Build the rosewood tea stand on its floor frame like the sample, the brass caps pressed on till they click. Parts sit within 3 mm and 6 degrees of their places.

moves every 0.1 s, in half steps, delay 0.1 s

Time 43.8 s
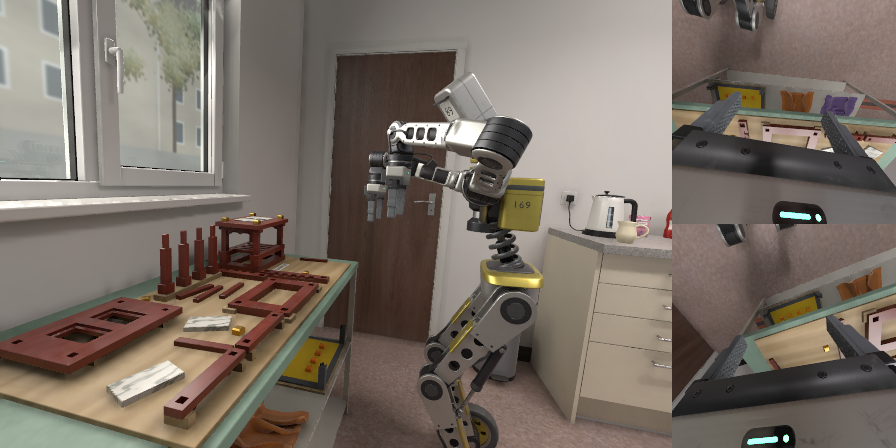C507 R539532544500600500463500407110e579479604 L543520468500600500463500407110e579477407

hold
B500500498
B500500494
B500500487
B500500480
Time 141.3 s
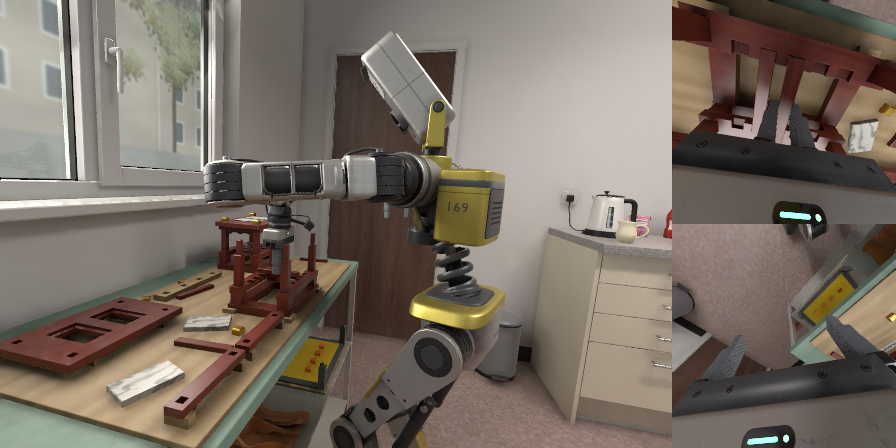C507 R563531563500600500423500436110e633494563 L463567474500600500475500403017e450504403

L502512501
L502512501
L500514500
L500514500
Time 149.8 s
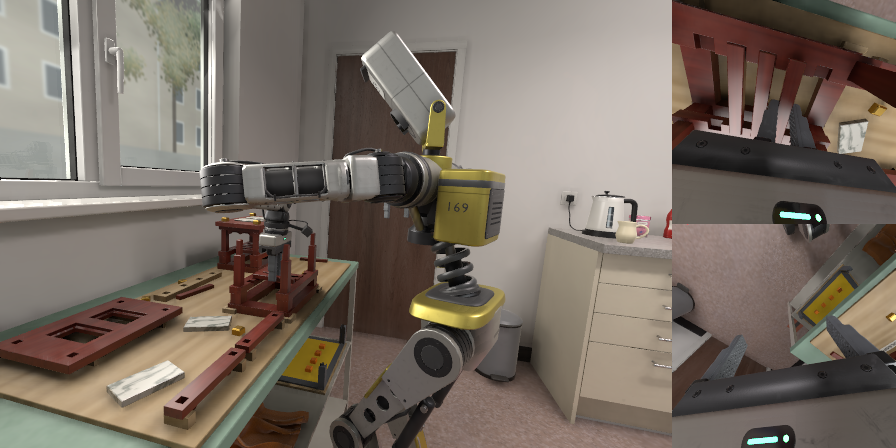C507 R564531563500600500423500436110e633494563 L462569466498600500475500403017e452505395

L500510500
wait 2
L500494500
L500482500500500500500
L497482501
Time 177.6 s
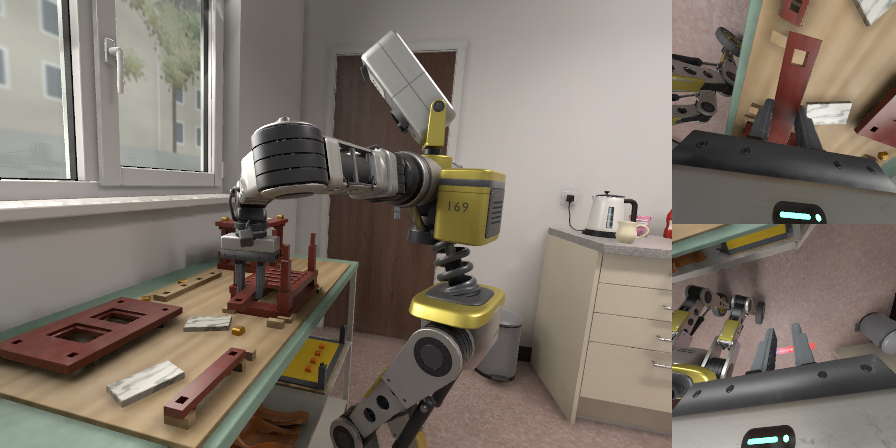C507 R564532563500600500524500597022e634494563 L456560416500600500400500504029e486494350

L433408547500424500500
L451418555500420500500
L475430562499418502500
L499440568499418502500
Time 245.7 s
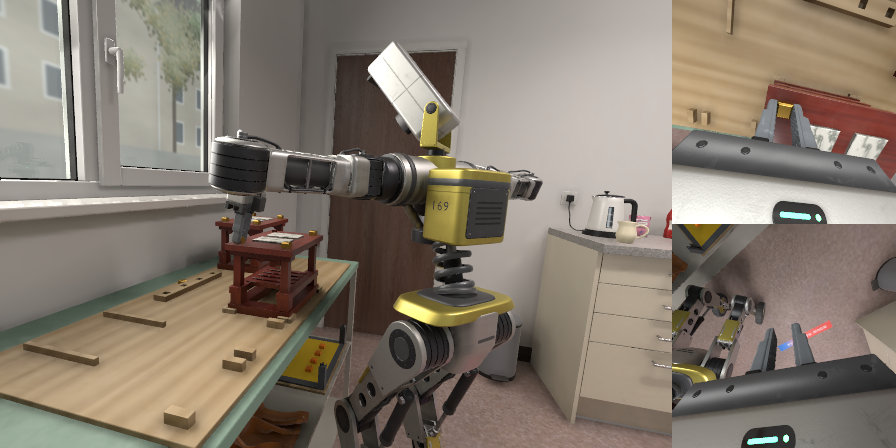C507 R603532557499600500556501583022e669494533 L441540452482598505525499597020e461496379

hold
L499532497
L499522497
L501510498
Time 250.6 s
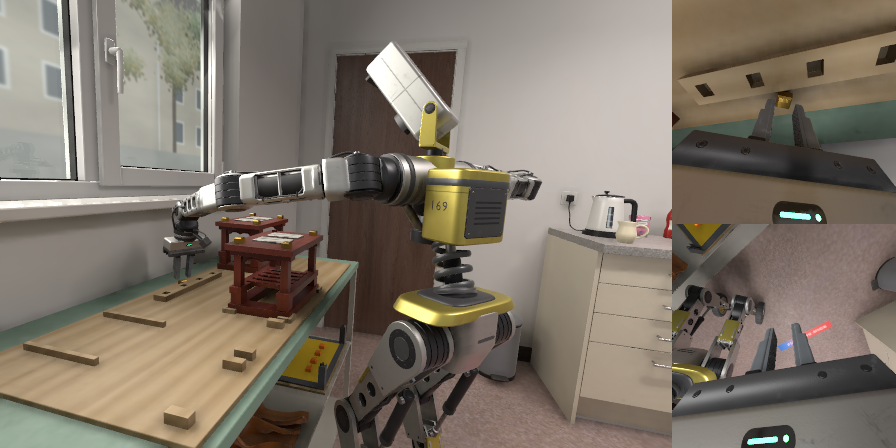C507 R603532557499600500556501583022e669494534 L384582496486598511436500423025e441509441

L500516500
L502514501
L500510500
L500506500
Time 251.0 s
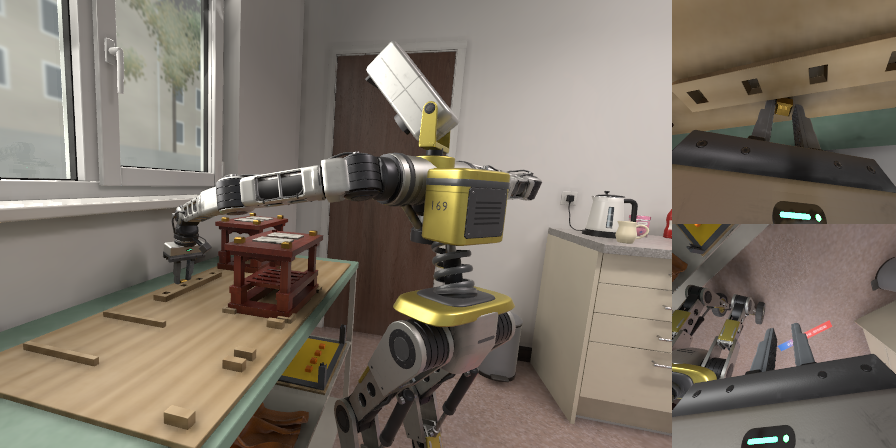C507 R603532557499600500556501583022e669494534 L384585496486598511436500423025e442511442

hold
hold
hold
L500500500500500500475
hold
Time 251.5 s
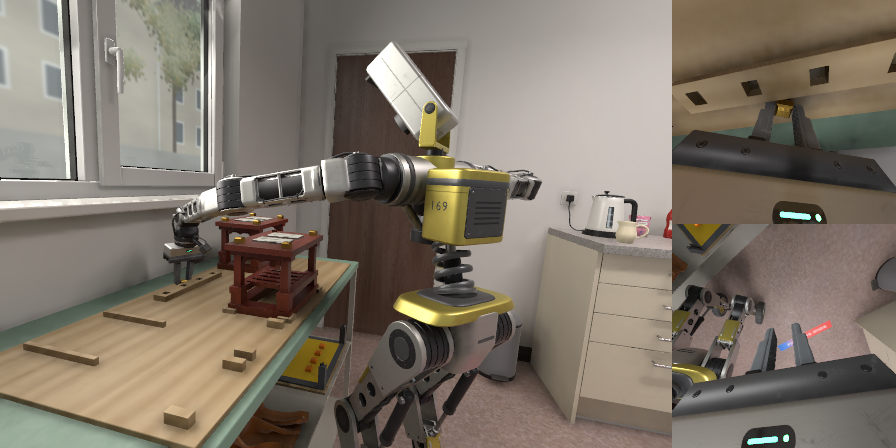C507 R603532557499600500556501583022e669494534 L384585496486598511436500423025e442512442

hold
hold
L500492500
L500476500
L504450500
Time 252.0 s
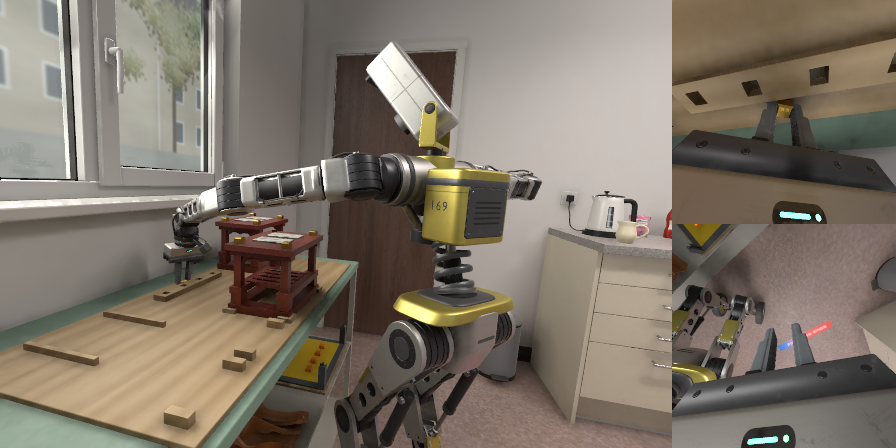C507 R603532557499600500556501583022e669494534 L384585496486598511436500423020e442511442

L514426503500498500500e491458470
L535410503500492500500
L563402506499488497500
L586406509499486497500
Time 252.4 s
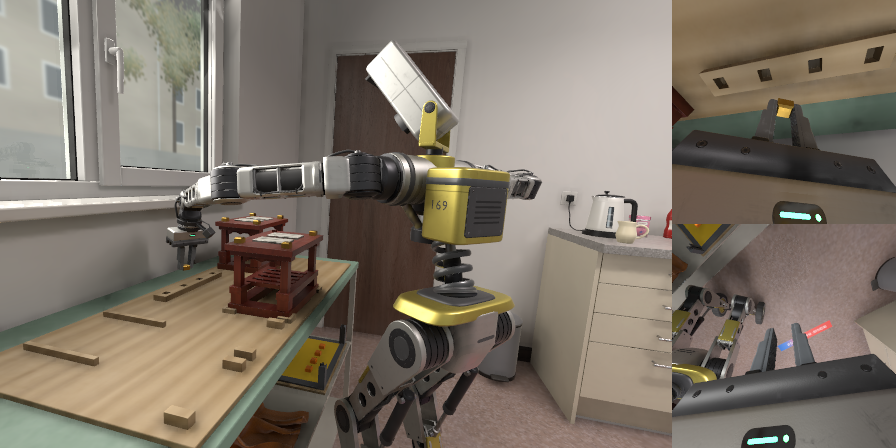C507 R603532558499600500556501583022e669494533 L387571497485598511438500421020e440504435

L601412513501484498500
L610420513500480500500
L616426514498480499500
L619434516499480497500
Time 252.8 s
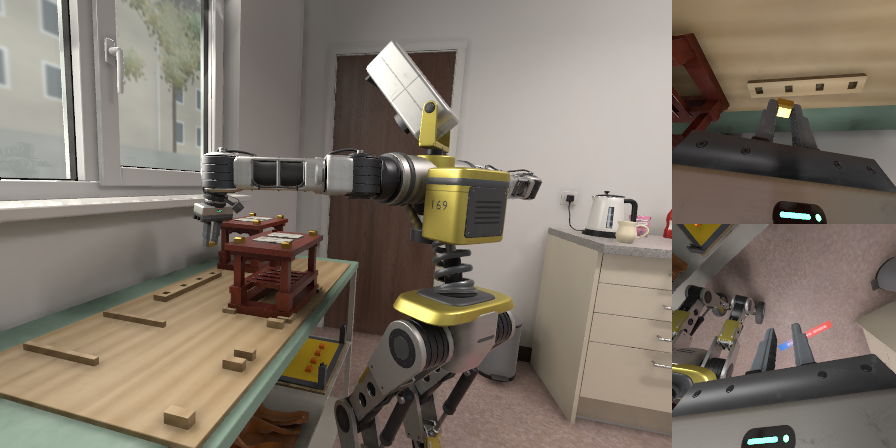C507 R603532557499600500556501583022e669494533 L408552498484598510448500414020e440498425

L622440515499478497500e502478505
L622446515499478497500
L620454514501480498500
L608468512501482498500
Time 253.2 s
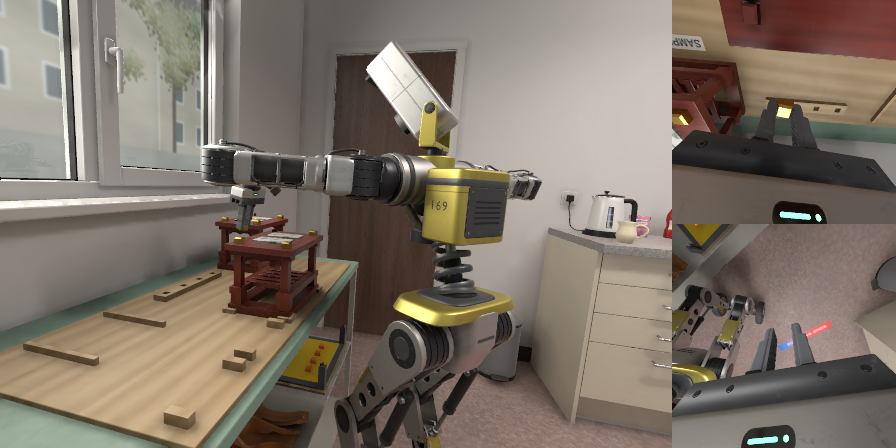C507 R603532557500600500556501583022e669494534 L433539501483598507462500407020e440493426

L590482511498484499500
L566498509498488499500
L537514507
L517516503501498498500
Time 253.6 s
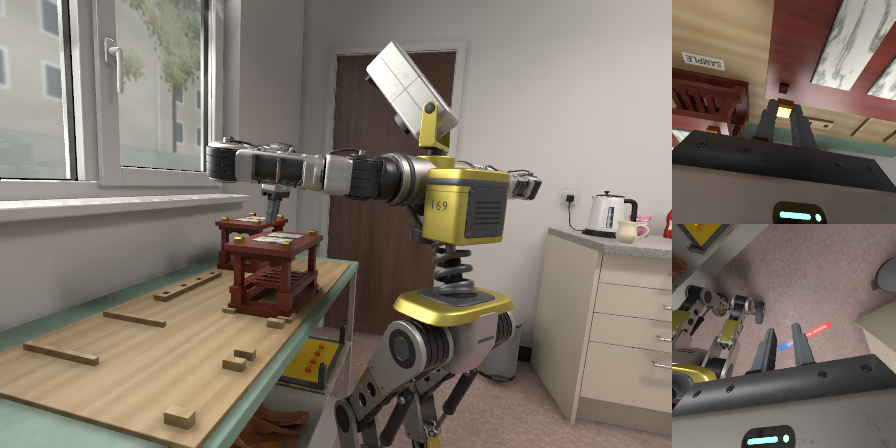C507 R603532557499600500556501583022e669494534 L452534503482598505473500404020e440492433

L504510500
hold
hold
hold
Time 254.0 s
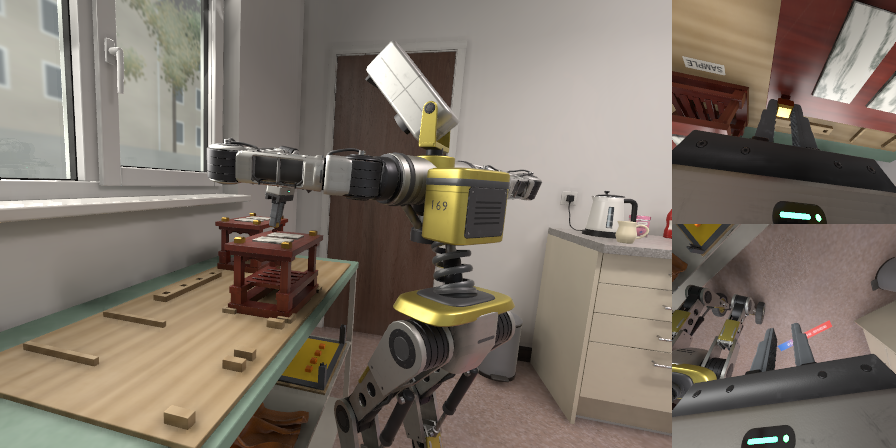C507 R603532557499600500556501583022e669494534 L454537503483598505474500403020e440493433

L500504500
L500510500
L500512500
L500510500
L500510500
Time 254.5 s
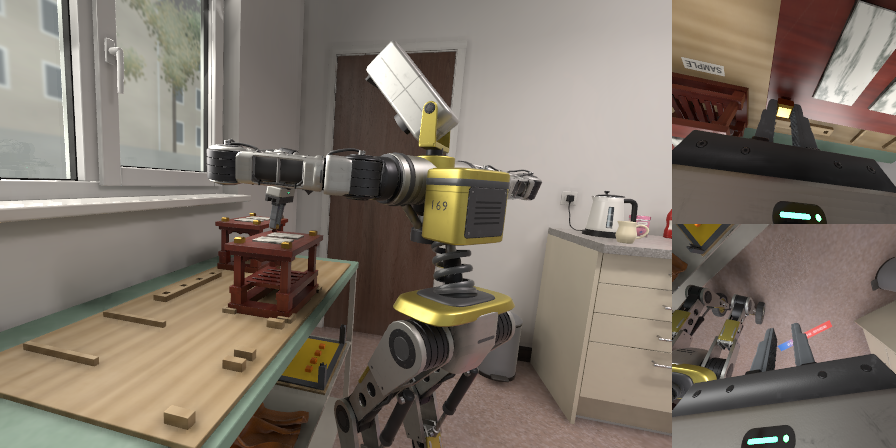C507 R603532557499600500556501583022e669494534 L454538503483598505474500403020e439493433

L500510500
L500514500
L500516500
L498522499
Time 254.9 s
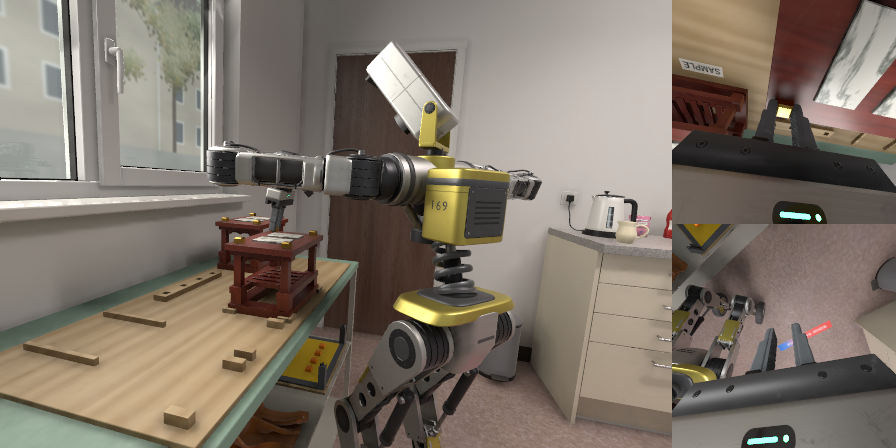C507 R603532557499600500556501583022e669494534 L454540503483598505474500403020e439494433

L497528501
L497532501
L498534499e501500498
Le500504500
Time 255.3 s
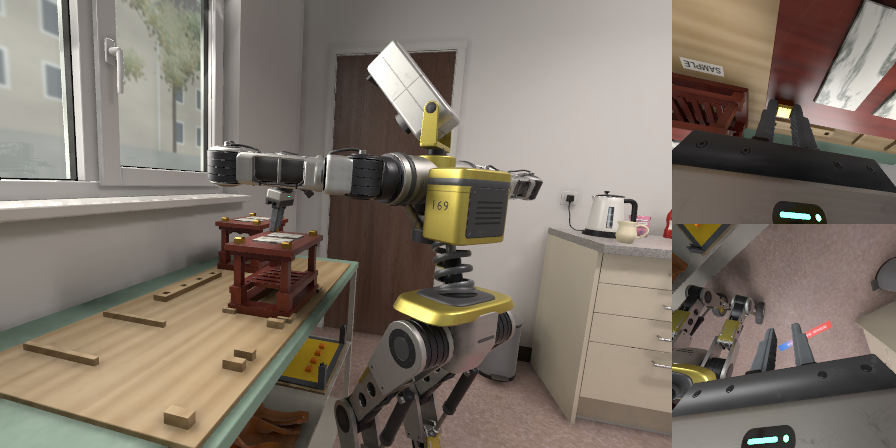C507 R603532557499600500556501583022e669494533 L454540503482598506474501403020e439494433

L498532499497500498500
L498522499
L498512499
L501504498
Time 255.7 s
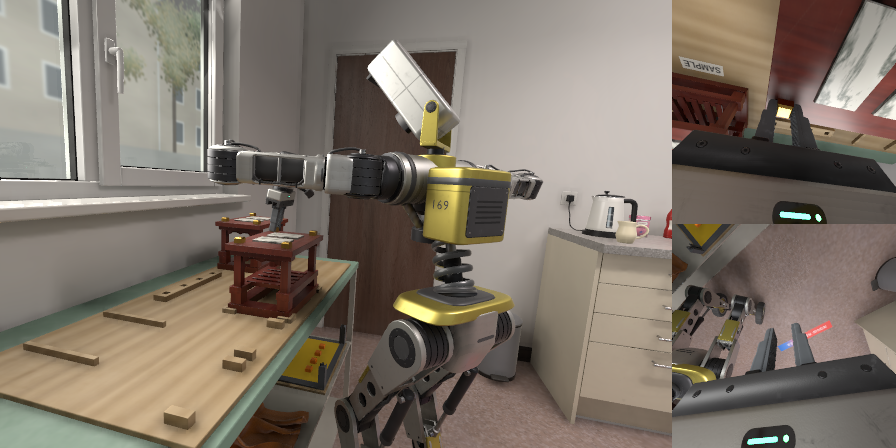C507 R603532557499600500556500583022e669494533 L454540503481598506474501403020e439494433

L501498498
L501496498
hold
hold
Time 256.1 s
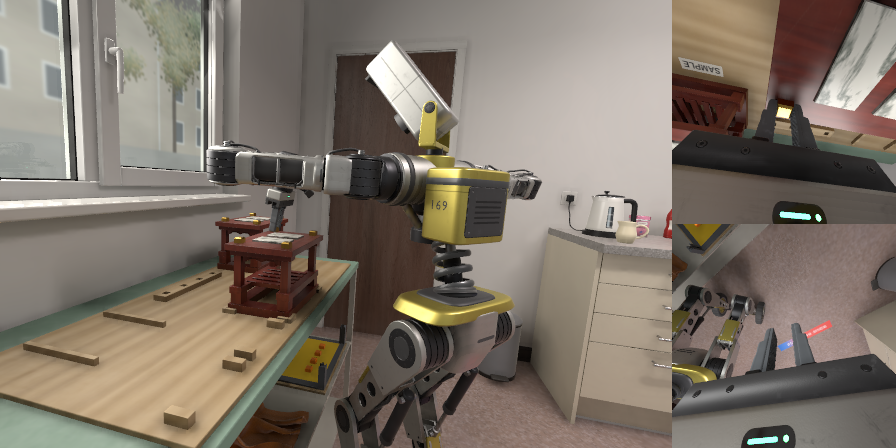C507 R603532557499600500556501583022e669494533 L454540503482598505474500403020e439494433

L500496500498500499510
L500496500498500499505
hold
hold
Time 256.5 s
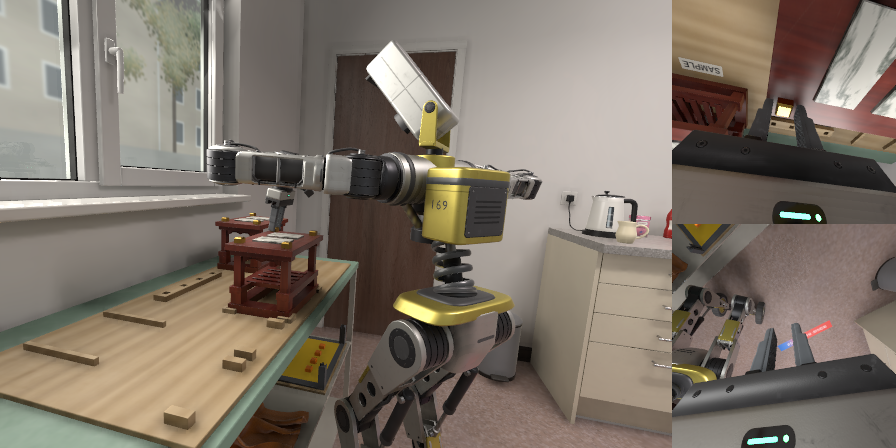C507 R603532557499600500556500583022e669494533 L454540503482598505474500403025e439493433

L502494501
L502484501502500501500
L508472511
L519460527
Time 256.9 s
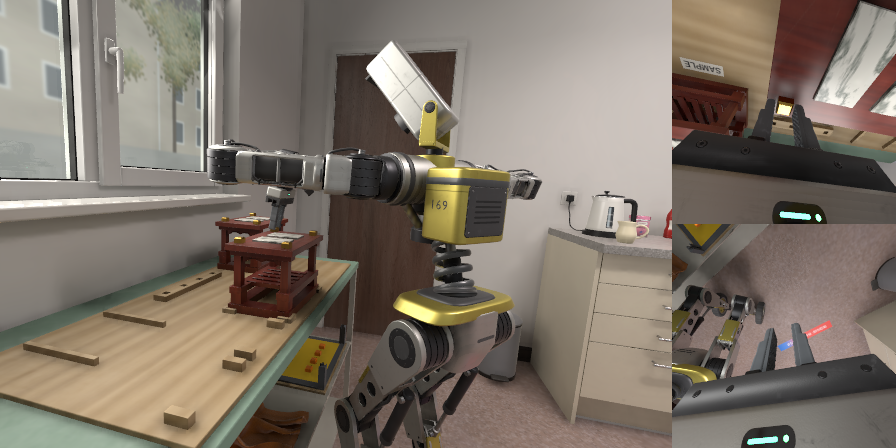C507 R603532557499600500556501583022e669494533 L454538503482598505474500403025e439493433

L537458548
L555466570e513476587
L564480579e522476599
L564490582e527484595
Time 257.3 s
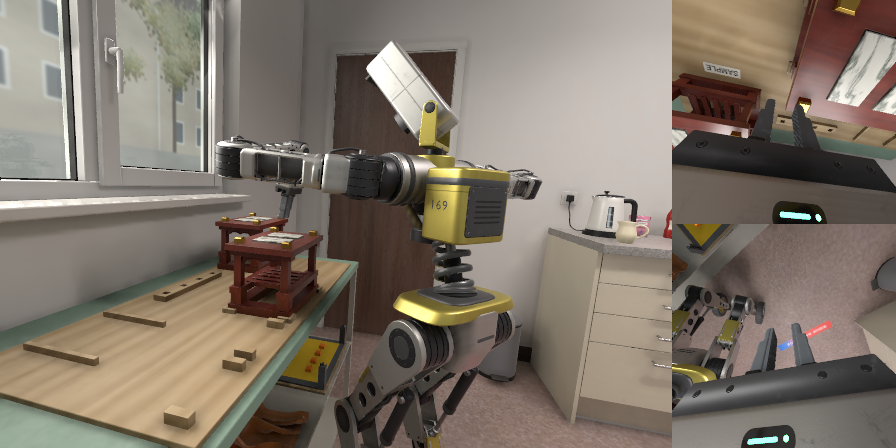C507 R603532557500600500556500583022e669494534 L463530515482598505474500403025e442488451

L558498573e530490586
L547506560
L533512544
L522514526
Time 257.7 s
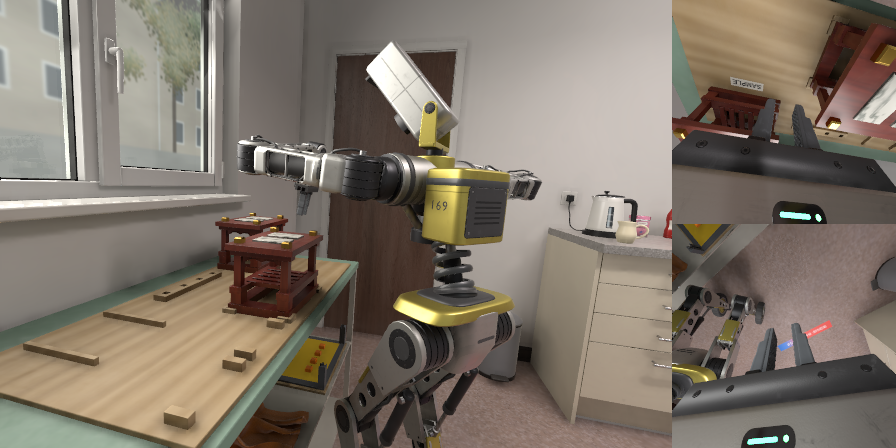C507 R603532557499600500556500583022e669494534 L474529528482598505474500403025e448486464

L511510513
hold
hold
L500500500
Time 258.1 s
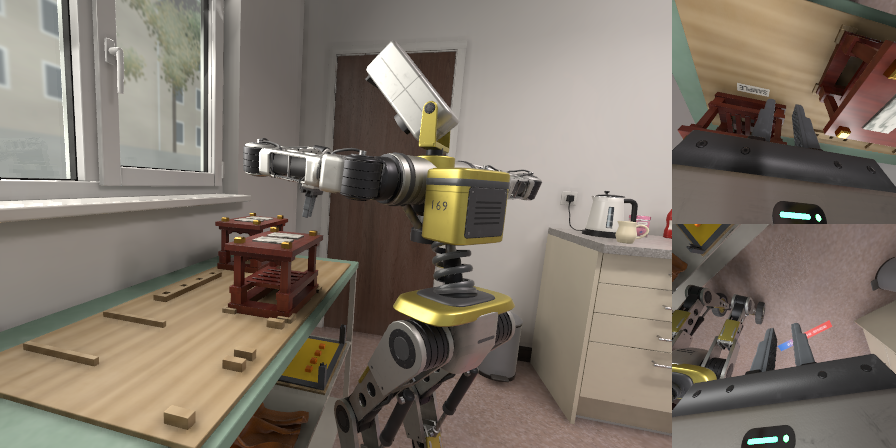C507 R603532557499600500556500583022e669494534 L477531532482598505474500403025e450487468

hold
hold
hold
hold
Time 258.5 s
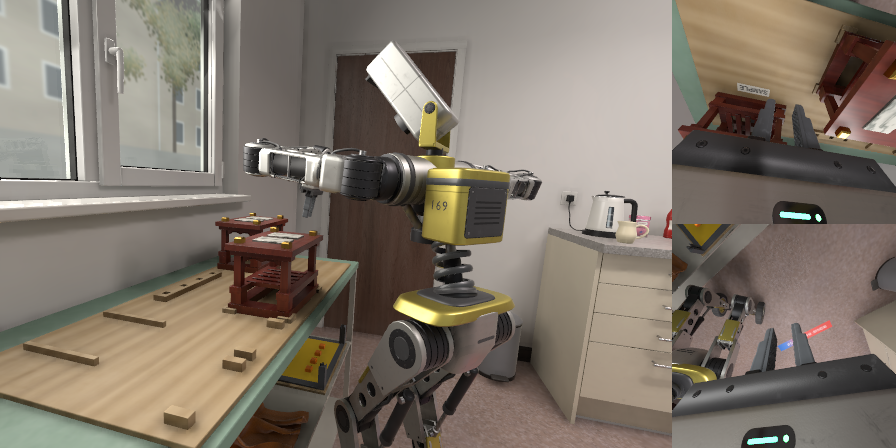C507 R603532557499600500556501583022e669494534 L477531532482598505474501403025e449487468

hold
hold
hold
hold
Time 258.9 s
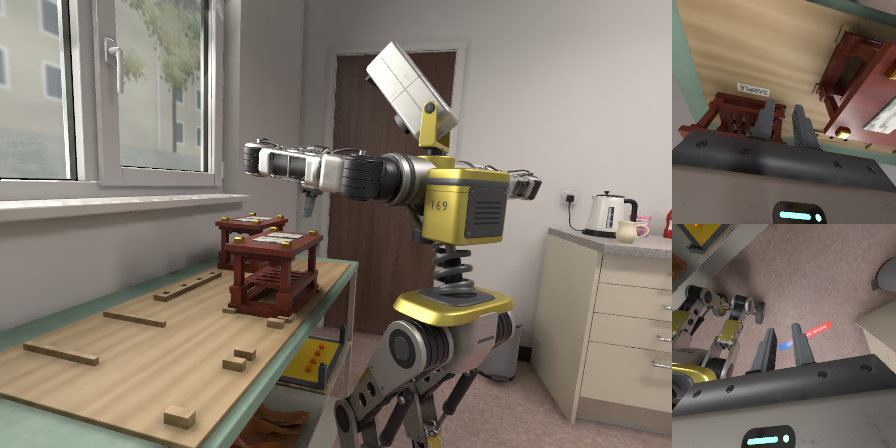C507 R603532557499600500556501583022e669494534 L477531532482598505474501403025e449487468

done
